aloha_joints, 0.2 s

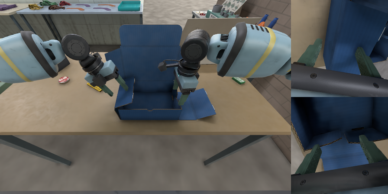R joints 129 33 -97 98 95 -86 -30, 529 -141 908, 3 1 -100, 100 8 3, 78. L joints 123 41 -91 96 108 -69 52, 541 118 919, 0 -45 -90, -1 -90 45, 69. Torso joints 359. Base. Head 0 49. Camera 207 1 1257, 66 0 -75, 0 -100 0
[2.150, 0.710, -1.591, 1.680, 1.880, -1.201, 0.914, 0.63, 2.245, 0.572, -1.686, 1.712, 1.657, -1.498, -0.518, 0.71, 0.359, 0.000, 0.000, 0.000, -0.002, 0.851]

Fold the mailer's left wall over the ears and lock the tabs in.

[2.125, 0.694, -1.587, 1.717, 1.825, -1.117, 0.969, 0.53, 2.227, 0.573, -1.701, 1.718, 1.635, -1.476, -0.509, 0.73, 0.358, 0.000, 0.000, 0.000, -0.001, 0.850]
